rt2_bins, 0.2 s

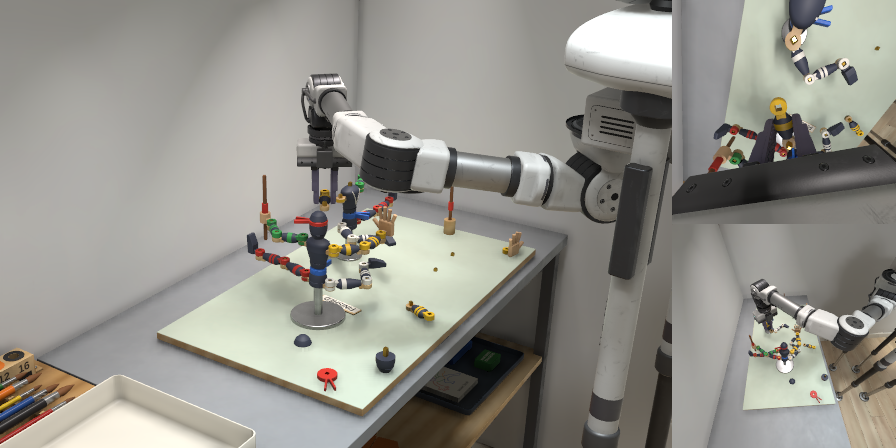R 793 64 210, -1 0 -100, -77 -64 1, 23. Base. Camera -317 1373 866, 59 -71 -38, -77 -64 1

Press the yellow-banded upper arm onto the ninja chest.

0 129 100 123 129 128 169 255 128 128 128
